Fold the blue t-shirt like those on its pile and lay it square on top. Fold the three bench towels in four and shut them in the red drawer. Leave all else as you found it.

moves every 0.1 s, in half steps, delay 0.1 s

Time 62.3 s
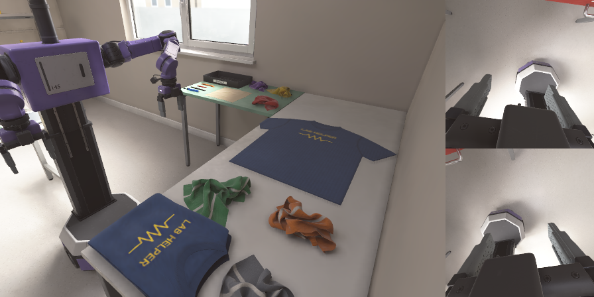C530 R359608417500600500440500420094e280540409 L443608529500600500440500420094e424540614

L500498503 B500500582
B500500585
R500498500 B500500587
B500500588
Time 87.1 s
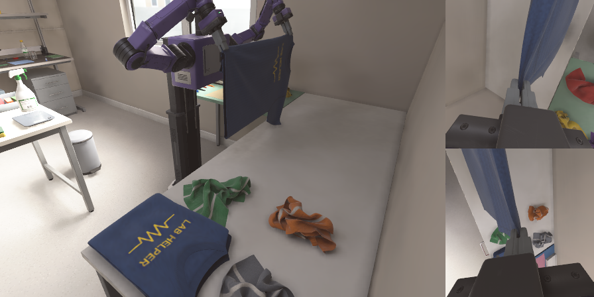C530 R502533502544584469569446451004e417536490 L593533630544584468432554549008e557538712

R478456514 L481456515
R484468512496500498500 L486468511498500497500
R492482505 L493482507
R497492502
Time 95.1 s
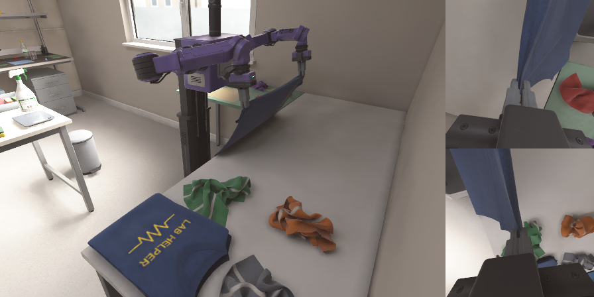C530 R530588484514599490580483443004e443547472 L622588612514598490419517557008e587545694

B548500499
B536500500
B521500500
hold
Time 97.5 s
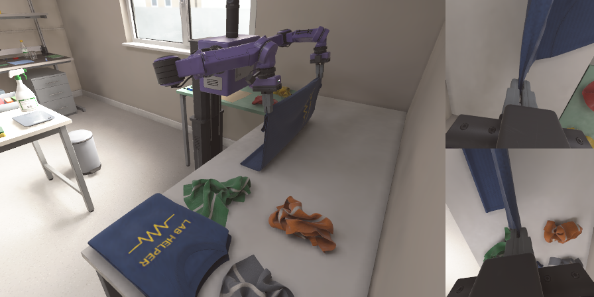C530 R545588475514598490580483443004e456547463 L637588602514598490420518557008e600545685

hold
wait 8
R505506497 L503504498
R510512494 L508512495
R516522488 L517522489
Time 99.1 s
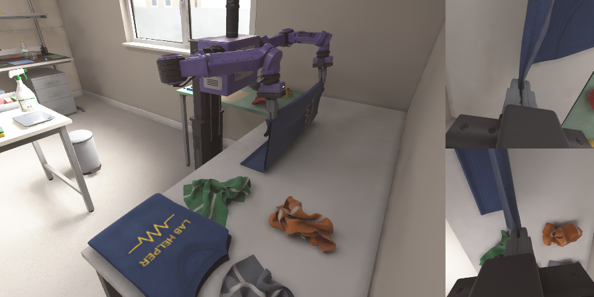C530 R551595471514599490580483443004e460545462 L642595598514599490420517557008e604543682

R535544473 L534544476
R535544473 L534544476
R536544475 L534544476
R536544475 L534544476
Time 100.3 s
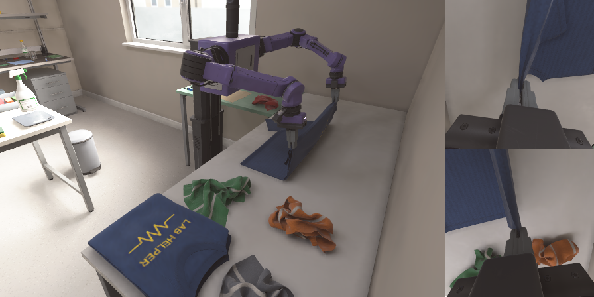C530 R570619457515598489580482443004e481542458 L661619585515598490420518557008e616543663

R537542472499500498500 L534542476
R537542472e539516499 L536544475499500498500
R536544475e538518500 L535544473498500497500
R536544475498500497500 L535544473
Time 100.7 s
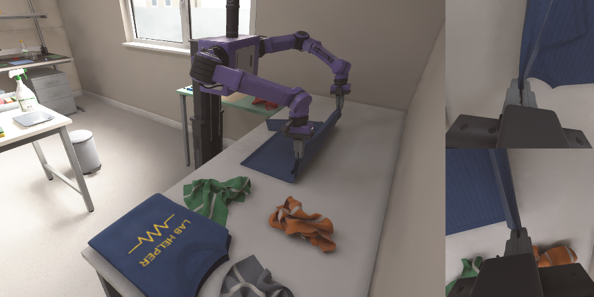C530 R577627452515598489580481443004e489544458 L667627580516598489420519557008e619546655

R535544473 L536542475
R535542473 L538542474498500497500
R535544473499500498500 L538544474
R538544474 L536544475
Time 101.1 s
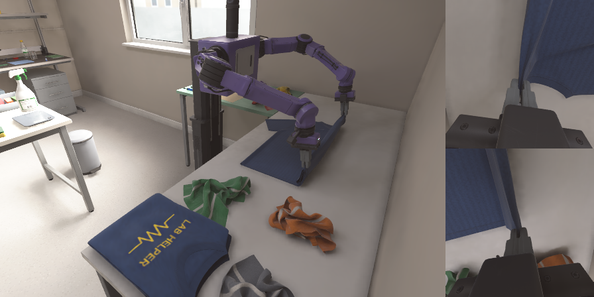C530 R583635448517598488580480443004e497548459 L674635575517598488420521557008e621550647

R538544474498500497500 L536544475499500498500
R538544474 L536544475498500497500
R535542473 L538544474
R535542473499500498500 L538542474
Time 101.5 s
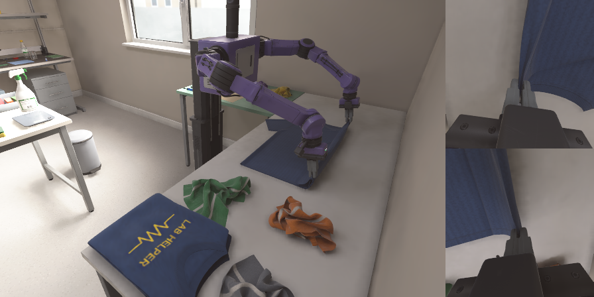C530 R591644442518598488580478444004e505552461 L681644570518598487420522557008e622556637

R536542475496500498500 L537542472498500497500
R534540476e537538517 L533538474
R532534480 L528534477
R524526482499500498500 L523526483
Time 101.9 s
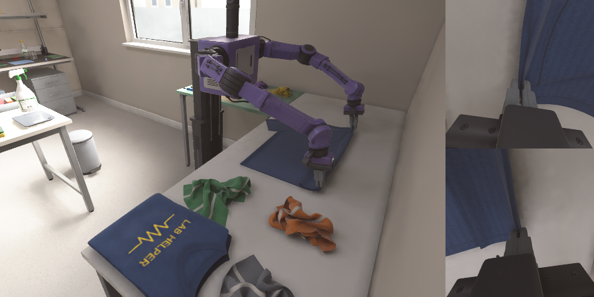C530 R597651438519597486580477444004e513559464 L687651566519597487421523556008e621563627

R519518488 L516518488499500498500
L510510494
hold
hold
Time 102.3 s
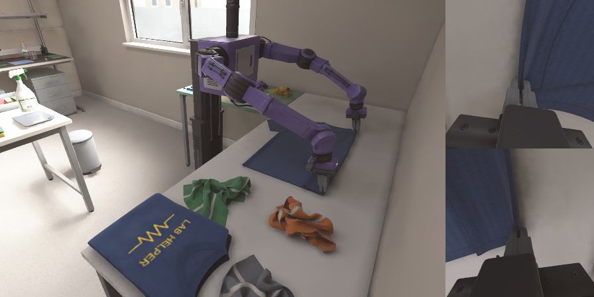C530 R599653437519597486579476444004e516561465 L689653565519597486421524556008e620566623

hold
hold
hold
R500500500500500500510 L500500500500500500497
R500500500499500498503
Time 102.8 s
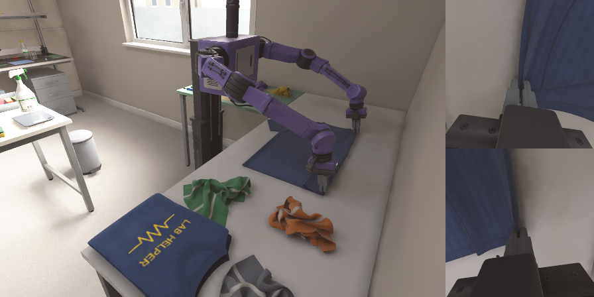C530 R598652437519597486579476444014e516561465 L689653565519597486421524556006e620566623

hold
hold
R500500500500500500508 L500500500500500500506
L500498500
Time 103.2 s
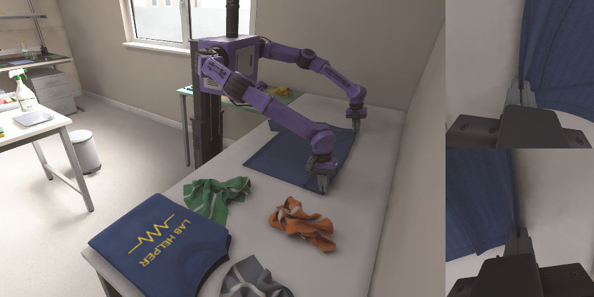C530 R599652437520597486579475444013e515561465 L689652565519597486421524556012e620566623

R500498500501500502511 L500498500500500500511
hold
R500496500500500500508 L500498500500500500508
R502496499 L502496499
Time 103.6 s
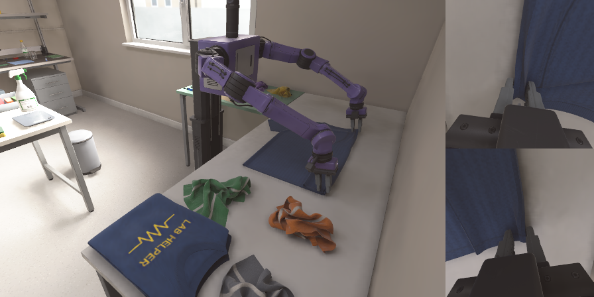C530 R599652437519597486579476444032e516561465 L689652565519597486421524556031e620566623

R502498499500500500504 L502496499500500500504
R500498500
hold
R500498500
hold
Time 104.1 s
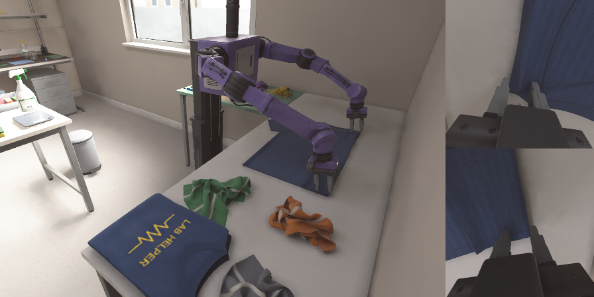C530 R599652437519597486579476444036e516561465 L689652564519597486421524556035e620566623

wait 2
R500498500 L500496500
R500486500e499486498 L500484500e498490504
R500468500e497468499 L501466502e500472504
R500448500e496452498 L500450500e500456507
R498446501e496452498 L499448503e502452506
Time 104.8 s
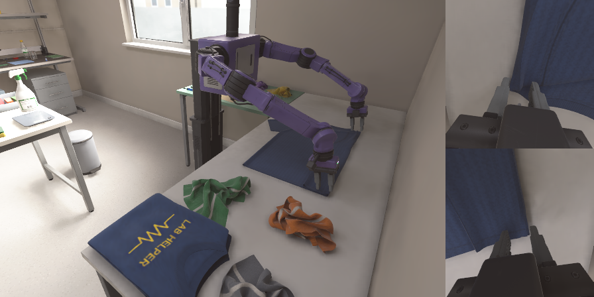C530 R599648437520597486579476444036e516556465 L689648564519597486421524556035e620561623

R498450501e496454498 L498450501e500454504
R500456500e499456498 L500454500e498456501
R500460500e500458500 L499460498e499458498
R500472500e504466502 L500474500e497466495
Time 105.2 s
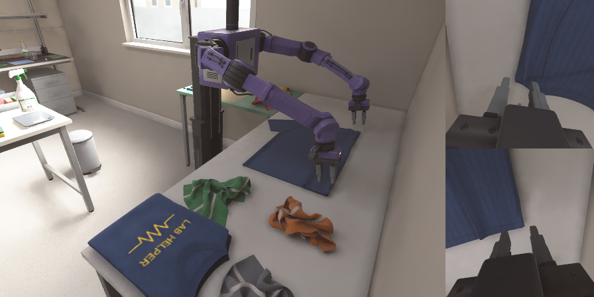C530 R599639437519597486579476444036e515548465 L689639565519597486421524556035e621553624

Le495482496
hold
L500500500
hold
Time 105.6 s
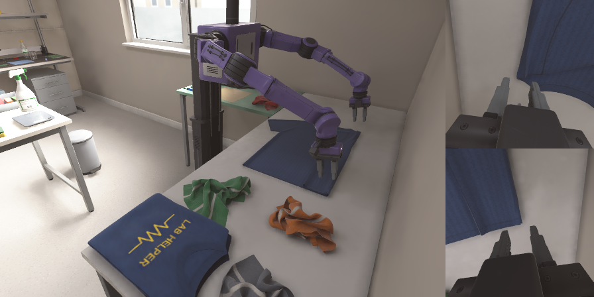C530 R599637437519597486579476444036e516546465 L689637565519597486421524556035e620551623

hold
R498498501 L498498501
R492498505 L487498506
R483498511501502502503 L473498510501500502503
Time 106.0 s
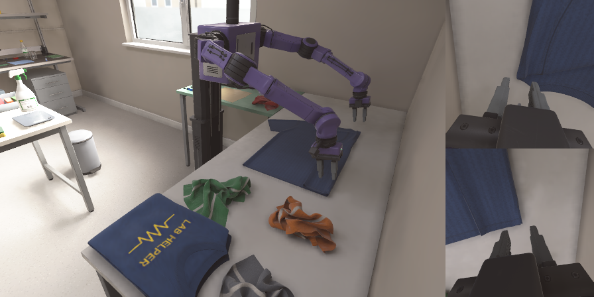C530 R598637437519597486579476444036e516545465 L689637565519597486421524556035e620551624

R471498521503500505500 L450498518503500505500
R459498529504500507505 L432498524504500507500
R448498538507500507500e460484483 L413498532505500508500
R440500543507500507500e452488481 L402498536506500510504
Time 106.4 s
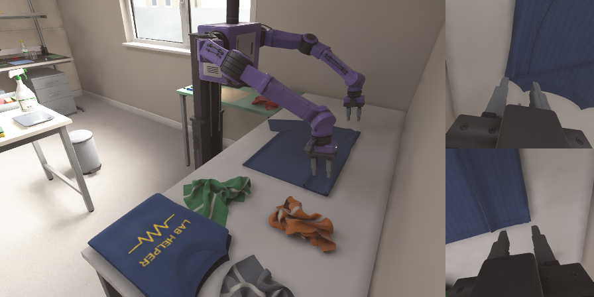C530 R592637442516598488580480443041e511542463 L678637568516598488420520557038e622545633

R436498545508500509500 L393498537506500510500
R436500545506500510504 L392500538508500512500e497474559
R436500545506500510500 L392500538509500511500e495480555
R436500545506500510500 L394500539509500511504
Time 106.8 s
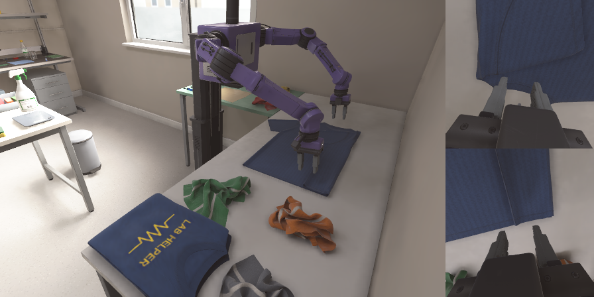C530 R581636450511599492581487442045e502540460 L659636575511599492419513557042e621540644

R436500545508500512500 L394500539509500511500
R438500544509500511504 L396498538506500510500
R438500544509500511500 L394500539508500512500e491492541
R436500545508500509500e462494496 L394502539508500512503
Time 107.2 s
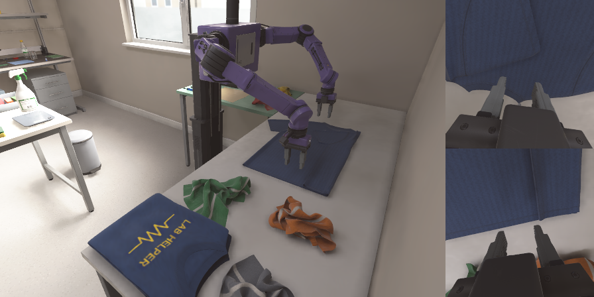C530 R569637457505600497581494442049e495538458 L641636581505600497419506558046e620537652

R438500544505500508500e455496496 L395502536506498510500
R439502546504500507500 L398502537504500507500
R440506543 L398504537
R440510543 L398510537
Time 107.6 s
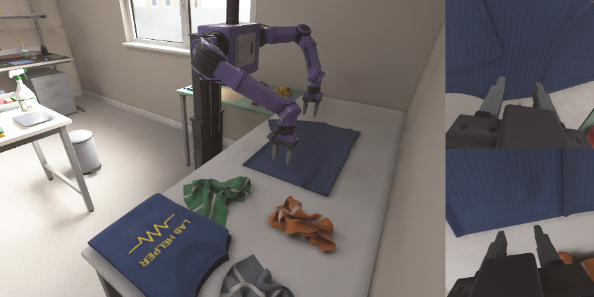C530 R558637465501600499581499442049e487537457 L622637588501600499418501558049e618537659

R440516543 L399516536
R440520543 L399520536
R440524543 L399524536
R441526542e474506500 L399528536e496522509
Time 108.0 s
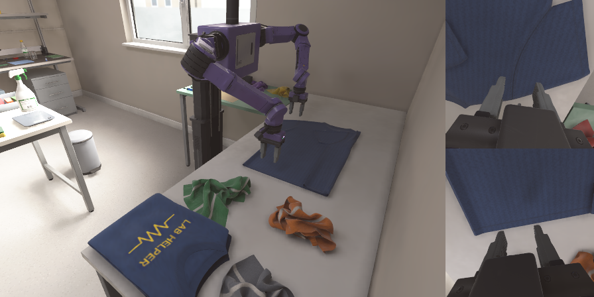C530 R548640473501600500581499442049e480538457 L604640594500600500418501558049e616538663

R441530542e460518504 L401530535e497528502
R443532541 L401532535e500530500
R447532539 L409532532e501532494
R453528535 L418528528e502530489
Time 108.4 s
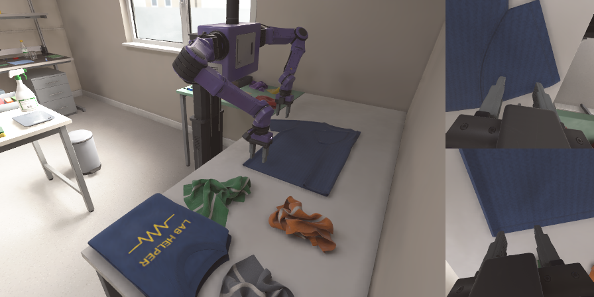C530 R537646480501600500581499442049e473541458 L587646600500600500418501558049e616543663

R462524526 L437522521e502526489
R472518520 L456516516e500522493
R485510510 L475510509
R493504504
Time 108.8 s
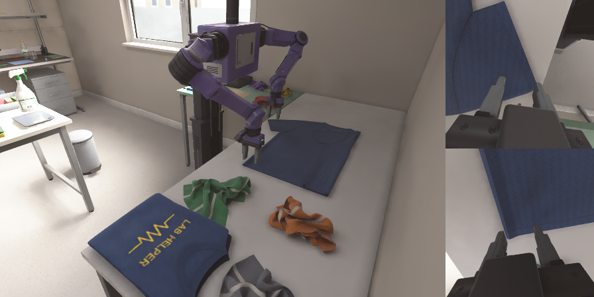C530 R532649484501600500581499442049e471542459 L577649603500600500418500558049e616547661

R498500501
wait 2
R498504501 L501504502
R497510502 L501510502
R493518504 L503518501
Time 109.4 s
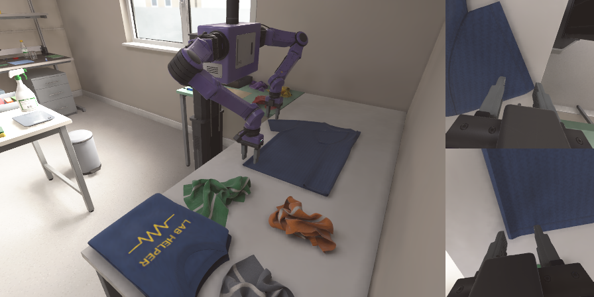C530 R531650484500600500581500442049e471542459 L577649604500600500418500558049e616548661

R494522506 L503522501
R494522506 L504522502
R497522502 L501520502
R497518502 L501518502
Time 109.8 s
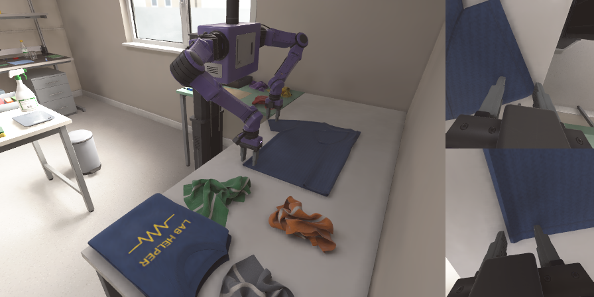C530 R530653485500600500581500442049e473543458 L578653604500600500418500558049e617549659

R498516501 L500516500
R500512500 L500512500
R499510498 L500508500
hold
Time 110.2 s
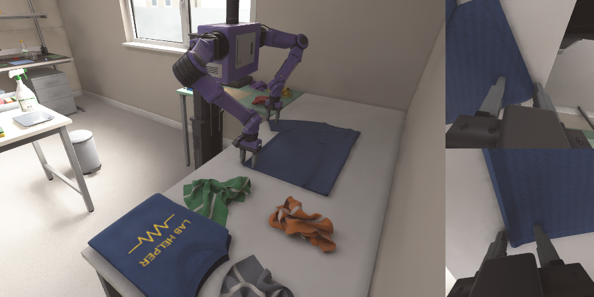C530 R530656485500600500581499442049e475544458 L578656604500600500419500558049e617551658

hold
hold
R502504499501500502495 L503504498500500500493
R505504497501500502489 L505504497500500500490
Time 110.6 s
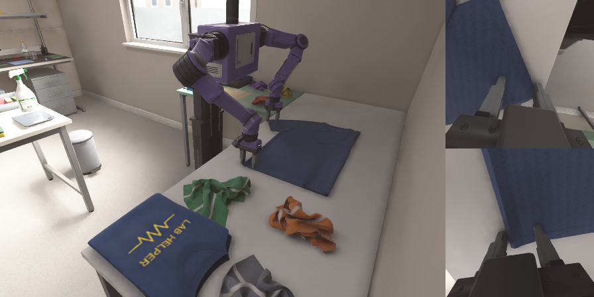C530 R530656485501600499582499442049e475544458 L578656604500600500419500558049e617551658

R506504494 L508502495500498500494
R506504494500500500492 L508502495500500500490
R507504493 L510502494
R507504496501500502495 L508502495500500500494
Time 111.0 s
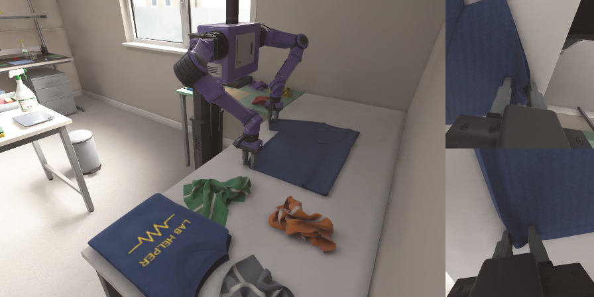C530 R531656485501600499582499442029e475544458 L578656603500600500418500558030e617550658

R508504495 L509502492
R508504495501500502493 L507504493500500500494
R507504493 L508504495
R506504494500502500495 L508502495500500500493
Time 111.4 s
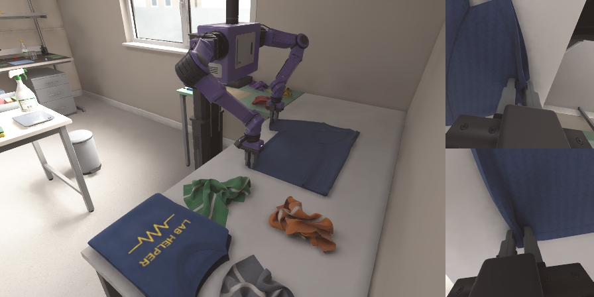C530 R533656484500600499582499442017e477544458 L580656602500600500418500558018e618550657

R507504493 L510502494
R507504493502500499495 L510502494500500500496
R507504493 L508502495
R506504494 L508502495500500500503
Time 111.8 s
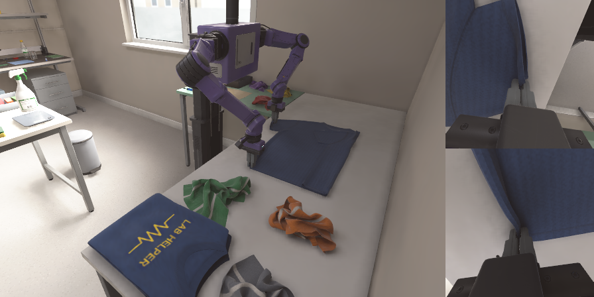C530 R534656483501600500581499442006e477544458 L581656601500600500418500558005e618549657

R505504497
L503502498500500500497
hold
hold
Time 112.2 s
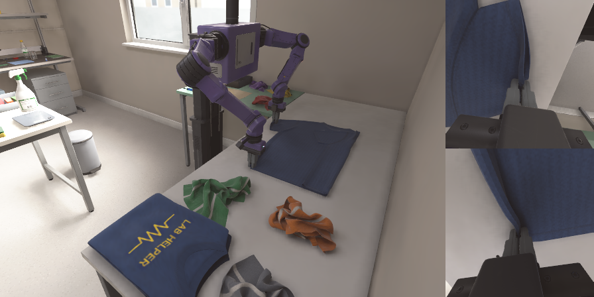C530 R534656482501600500581499442006e478544458 L582656601500600500418500558004e618549656

hold
L502504499
hold
L502502499502500499490
hold
L502504499500500500500
